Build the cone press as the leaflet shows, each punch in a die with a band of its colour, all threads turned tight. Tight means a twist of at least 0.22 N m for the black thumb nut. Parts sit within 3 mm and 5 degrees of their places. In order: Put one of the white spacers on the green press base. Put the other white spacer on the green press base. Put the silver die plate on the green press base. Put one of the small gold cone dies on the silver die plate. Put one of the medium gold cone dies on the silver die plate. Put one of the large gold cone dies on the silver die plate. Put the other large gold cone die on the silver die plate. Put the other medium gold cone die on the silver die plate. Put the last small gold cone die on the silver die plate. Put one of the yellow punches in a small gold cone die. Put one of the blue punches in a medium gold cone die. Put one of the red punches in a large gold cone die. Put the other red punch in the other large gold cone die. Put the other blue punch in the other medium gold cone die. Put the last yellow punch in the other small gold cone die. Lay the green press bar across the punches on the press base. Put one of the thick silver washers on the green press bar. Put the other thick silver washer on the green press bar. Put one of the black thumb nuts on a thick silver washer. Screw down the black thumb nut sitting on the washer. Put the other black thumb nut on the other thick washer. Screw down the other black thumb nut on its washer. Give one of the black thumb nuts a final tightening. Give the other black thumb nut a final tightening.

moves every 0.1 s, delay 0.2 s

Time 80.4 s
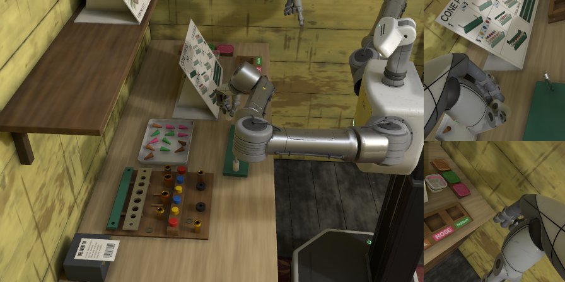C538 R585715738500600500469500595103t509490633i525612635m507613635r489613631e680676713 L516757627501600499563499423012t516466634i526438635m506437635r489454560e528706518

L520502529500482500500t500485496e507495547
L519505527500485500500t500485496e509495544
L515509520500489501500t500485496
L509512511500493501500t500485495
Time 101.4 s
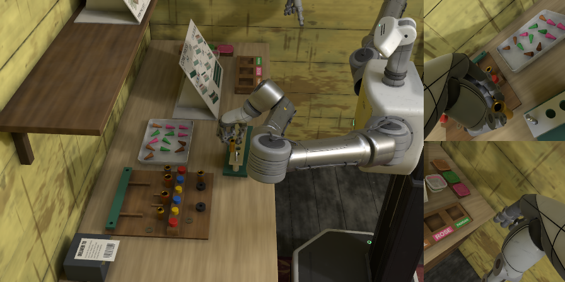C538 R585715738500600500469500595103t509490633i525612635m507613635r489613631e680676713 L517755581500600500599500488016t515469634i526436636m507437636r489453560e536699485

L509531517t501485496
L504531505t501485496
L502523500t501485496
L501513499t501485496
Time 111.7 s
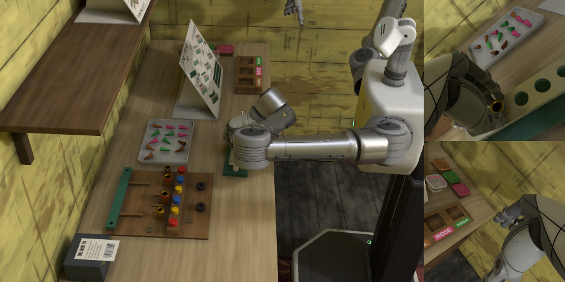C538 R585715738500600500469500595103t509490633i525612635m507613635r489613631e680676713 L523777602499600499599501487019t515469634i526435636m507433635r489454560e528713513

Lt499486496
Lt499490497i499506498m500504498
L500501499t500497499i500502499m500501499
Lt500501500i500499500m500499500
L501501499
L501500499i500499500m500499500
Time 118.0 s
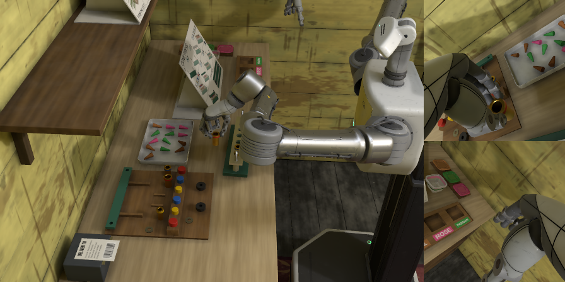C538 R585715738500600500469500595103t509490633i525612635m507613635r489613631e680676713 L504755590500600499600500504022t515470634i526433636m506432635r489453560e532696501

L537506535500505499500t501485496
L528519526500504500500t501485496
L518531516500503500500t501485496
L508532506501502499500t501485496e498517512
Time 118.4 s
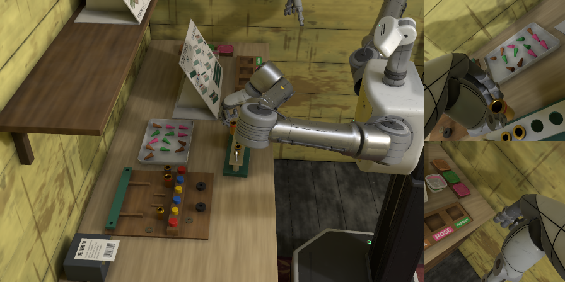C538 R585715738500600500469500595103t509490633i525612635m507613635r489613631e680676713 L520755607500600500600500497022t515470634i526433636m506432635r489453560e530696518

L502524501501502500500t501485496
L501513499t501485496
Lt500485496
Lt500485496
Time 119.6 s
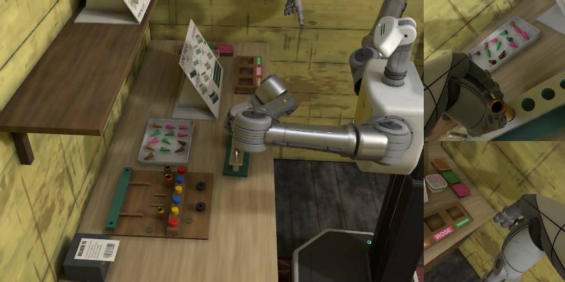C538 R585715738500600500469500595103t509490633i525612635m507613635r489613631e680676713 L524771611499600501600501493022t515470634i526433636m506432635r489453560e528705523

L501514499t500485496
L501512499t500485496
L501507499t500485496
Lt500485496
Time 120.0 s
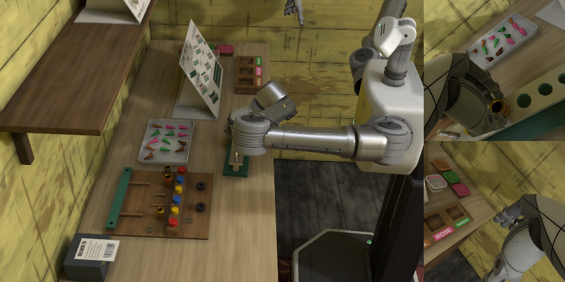C538 R585715738500600500469500595103t509490633i525612635m507613635r489613631e680676713 L524776611499600501600501493022t515470634i526433636m506432635r489453560e528709523

Lt500485496
Lt500485496
Lt500489497i499507498m500504498
L501501499t500496499i500502499m500502499
Lt500501500i500499500m500499500
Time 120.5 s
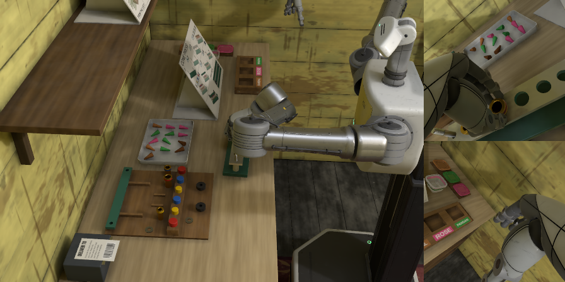C538 R585715738500600500469500595103t509490633i525612635m507613635r489613631e680676713 L524778611499600501600501493022t515470634i526433636m506432635r489453560e528711524

L501501499
L501500498i500499500m500499500
L500492498t500501500i500499500m500499500
L497483496500501500500t500503500i500497500m500497500
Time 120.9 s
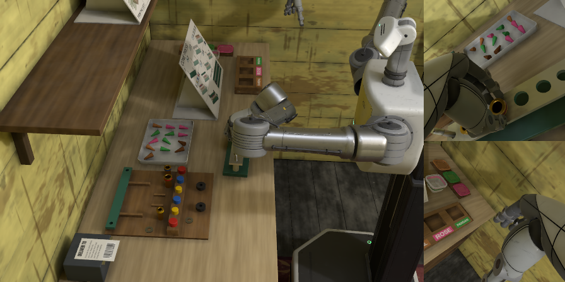C538 R585715738500600500469500595103t509490633i525612635m507613635r489613631e680676713 L524778611499600501600501493025t515472634i526431636m506430635r489453560e528711524

L485480488500504500500t499506500i500492500m500493500r500501503e501482479
L472484478500507500500t499509500i500489500m500490500r500501506e502483464
L462490470500510500500t499506500r500501506e504490454
L458495468500512499500t500503500m500495500r500501506e506496452
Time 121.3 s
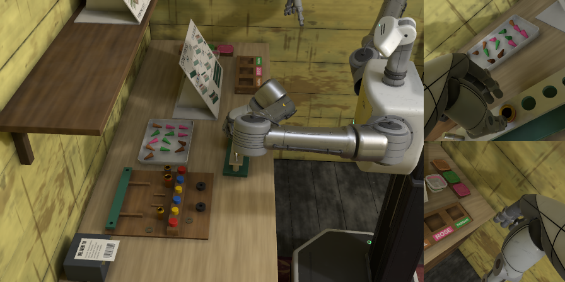C538 R585715738500600500469500595103t509490633i525612635m507613635r489613631e680676713 L522772609499600501600501490031t514474634i526428636m506427635r489454561e528707520

L457499468500512499500r500502505e508497456
L457499468500511500500r500502504e509497461
L458500468500510501500e509499467
L458500467500509501500e509499471
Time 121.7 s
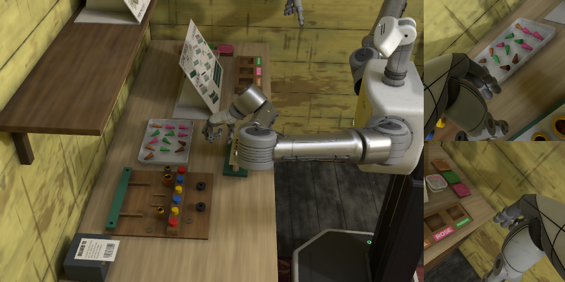C538 R585715738500600500469500595103t509490633i525612635m507613635r489613631e680676713 L504769597500600501597500474045t514480634i526419636m506419635r489455569e531704501

L458501467500509500500e509498474
L457501468501510500500e508496480
L458502468501511501500e507498483
L459503468500512501500
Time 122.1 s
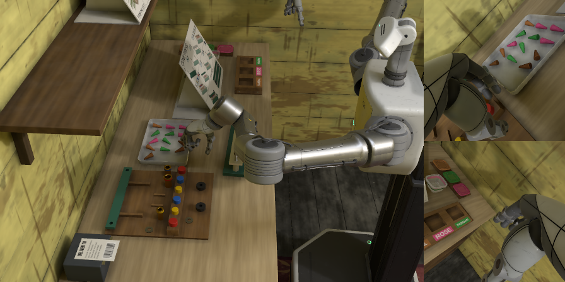C538 R585715738500600500469500595103t509490633i525612635m507613635r489613631e681676713 L486769583500600500592500460045t514480634i526419636m506419635r489457571e535704488

L461508470500511501500
L464511473500509501500
L476515481500507501500
L488515490500505501500
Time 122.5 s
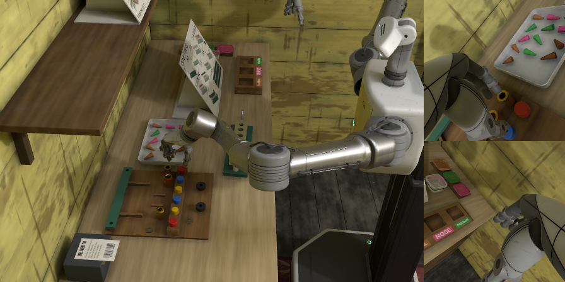C538 R585715738500600500469500595103t509490633i525612635m507613635r489613631e681676713 L466771569500600500583500444045t514480634i526419636m506419635r489457571e537704482

L497511496
hold
hold
hold
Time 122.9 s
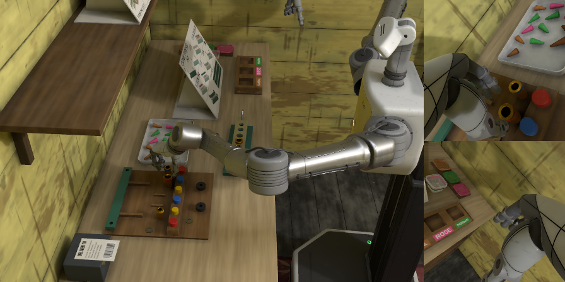C538 R585715738500600500469500595103t509490633i525612635m507613635r489613631e681676713 L461776565500600500580500439045t514480634i526419636m506419635r489457571e537707482

L501507499t500498500i500503500m500501500
L501513500t501495500i500506500m500505500
L501516500
L501515499500500500500t501495500i500506500m500505500
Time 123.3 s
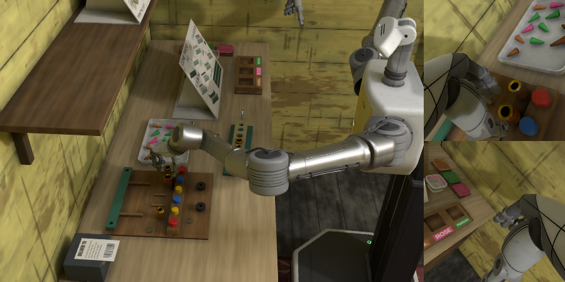C538 R585715738500600500469500595103t509490633i525612635m507613635r489613631e681676713 L461777565500600500580500440044t514480634i526420636m506419635r489457571e537707482

L501511499t501496500i500506500m500505500
L501507499t501496500i500506500m500505500
Lt501496500i499506500m500505500
Lt501496500i499506500m500505500
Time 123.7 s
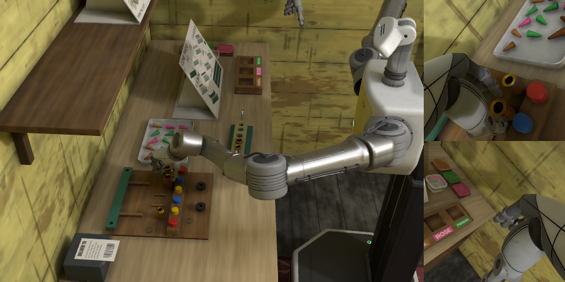C538 R585715738500600500469500595103t509490633i525612635m507613635r489613631e681676713 L461783565500600500580500440032t515474634i526427636m506425635r489457571e536711483

Lt500499500i500501499m500505500
L501501499i500503499m501500500
Lt501493499i500505499m500501499
Lt501488497i499507498m500503498r500500497
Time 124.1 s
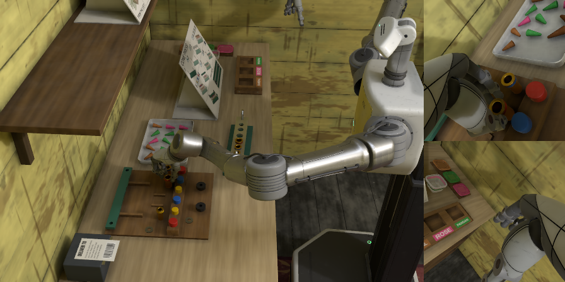C538 R585715738500600500469500595103t509490633i525612635m507613635r489613631e681676713 L461784565500600500580500440025t515472634i526432636m506431636r489457571e536712483

L501500499t501488497i499506498
L501498499t501488497i499507498m500505498r500500497
L501489499t501489497r500500497e500488502
L501477499t501489497i498508498r500500497
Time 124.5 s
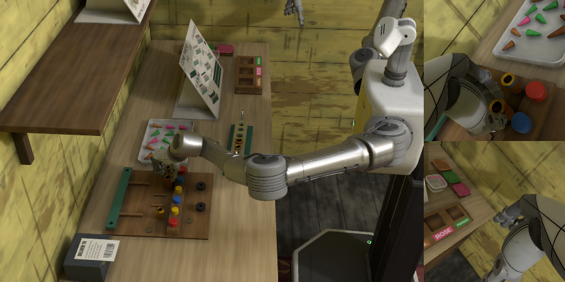C538 R585715738500600500469500595103t509490633i525612635m507613635r489613631e681676713 L461784565500600500580500440023t515471634i526433635m507431635r489457569e536712483

L502462501500499500500t501488497r500500497
L506453503500498500500t501487497i498509498m500506499r500499497
L517455512500496500500t501485496m500506498r500499497
L528465522500493500500t501485496r500499497
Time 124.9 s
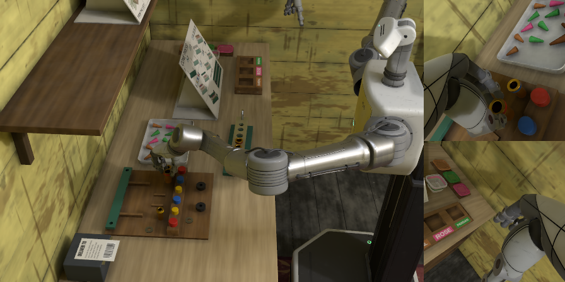C538 R585715738500600500469500595103t509490633i525612635m507613635r489613631e681676713 L461775565500600500580500440022t515470634i526433636m507431635r490457565e537706482

L536475530500492500500t501485497i498509497r500499498e499481511
L541484534500492500500t501485497e497484515
L543492535500492499500t501485496r499499499e495488519
L543495535500493499500
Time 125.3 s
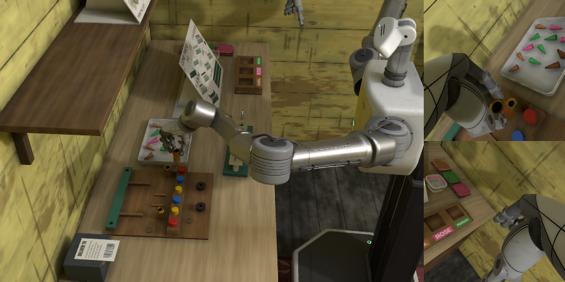C538 R585715738500600500469500595103t509490633i525612635m507613635r489613631e681676713 L473758576499600500586501449022t515470634i526433636m507432635r489455561e537695485

L544497535500493500500
L544497535500493500500
L544497535500494499500
L543497535500494499500
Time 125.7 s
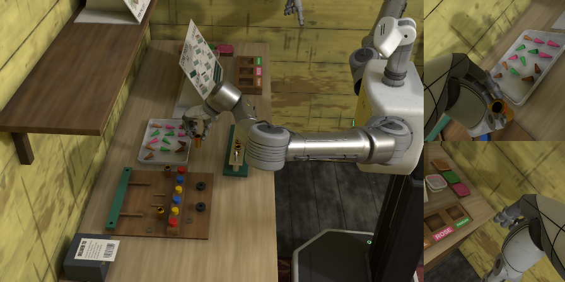C538 R585715738500600500469500595103t509490633i525612635m507613635r489613631e680676713 L492756591499600500591501458022t515470634i526433636m507431635r489454561e534693495

L543498536500493500500e495489542
L543498536500493500500
L544500536500492500500
L542505533500492500500
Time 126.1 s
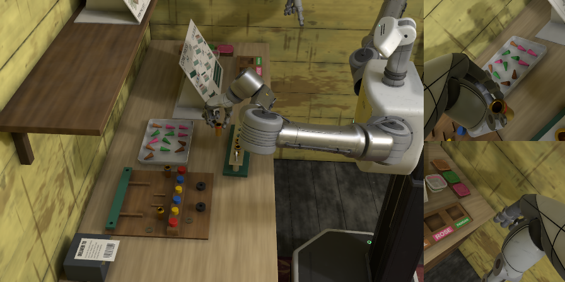C538 R585715738500600500469500595103t509490633i525612635m507613635r489613631e680676713 L507755605500600500594500467022t515470634i526433636m507431635r488454561e532691507

L533518525500493500500
L521530516500494499500e498514532
L510532507500496499500e498516521
L503525501500498500500e498513510
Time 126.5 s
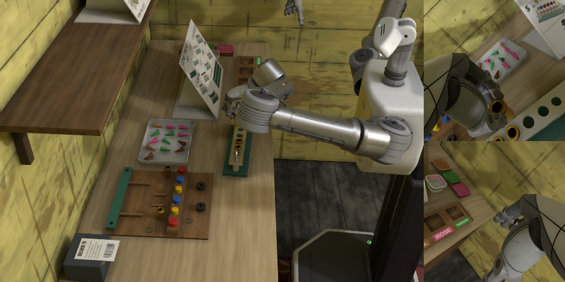C538 R585715738500600500469500595103t509490633i525612635m507613635r489613631e680676713 L525760620499600500598501478022t515470634i526433636m507431635r488454561e531693529

L501514498500499500500
hold
hold
hold
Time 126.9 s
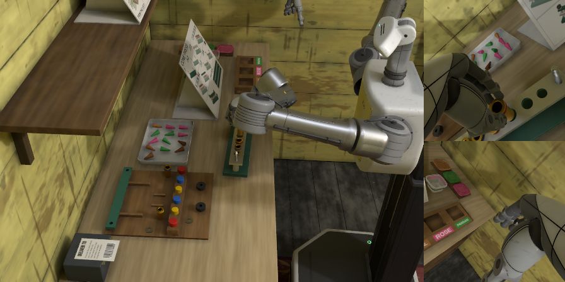C538 R585715738500600500469500595103t509490633i525612635m507613635r489613631e680676713 L526769621500600500598500482022t515470634i526433636m507431635r488454561e530696532

L500502499502500501500
L500505498504500501500
L500507497503500501500
L500508498
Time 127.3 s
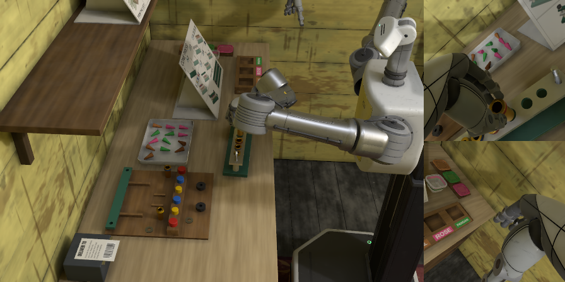C538 R585715738500600500469500595103t509490633i525612635m507613635r489613631e680676713 L526769621499600501598501482022t515470634i526433636m507431635r488454561e530698531

L501511499
L501514500
L501515499
L501513499
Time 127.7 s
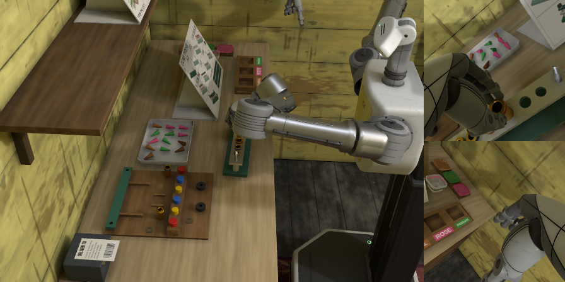C538 R585715738500600500469500595103t509490633i525612635m507613635r489613631e680676713 L525772621499600503598502482022t515470634i526433636m507431635r488454561e529700530

L501508499
hold
hold
hold
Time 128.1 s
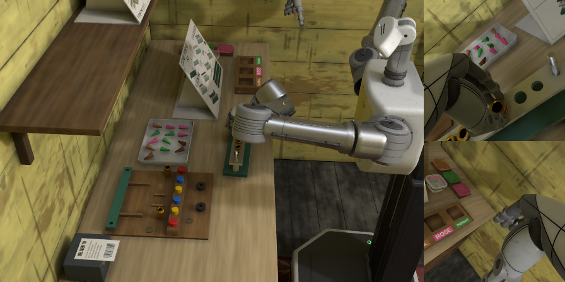C538 R585715738500600500469500595103t509490633i525612635m507613635r489613631e680676713 L525777621499600503598502482022t515470634i526433636m507431635r488454561e529704531

L501501498t501492498i499505499m500503499
Lt500499500i500501500m500501500
L501501499t500501500i500499500m500499500
L501500499
L500492499t500500499i500499500m500499500
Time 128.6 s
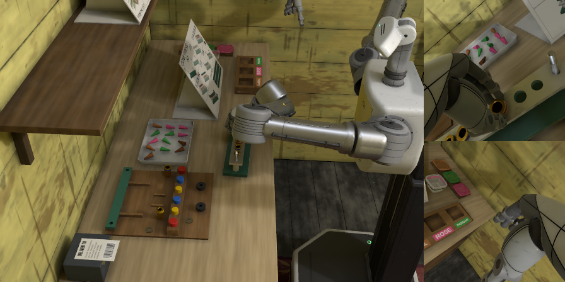C538 R585715738500600500469500595103t509490633i525612635m507613635r489613631e680676713 L525778621499600503598502482023t515471634i526432636m507431635r488454561e529705531

L497482497t500501500i500498500m500498500e501484494
L484480488500502500500t499504500i500494500m500495500r500501502e501482482
L470484479500504500500t499507500i500489499m500492500r500501506e501484470
L460490472500505500500m500492500
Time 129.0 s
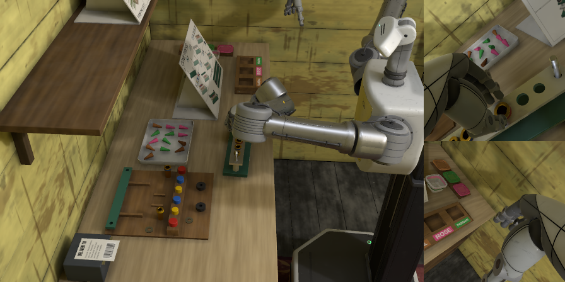C538 R585715738500600500469500595103t509490633i525612635m507613635r489613631e680676713 L524773620499600503598502481026t515473634i526431636m507429635r488454561e529700528

L457495470500506500500r501501506
L456498469499506500500t500501500r501501505
L456500470499506500500
L456500470500505500500r500500503e504500472
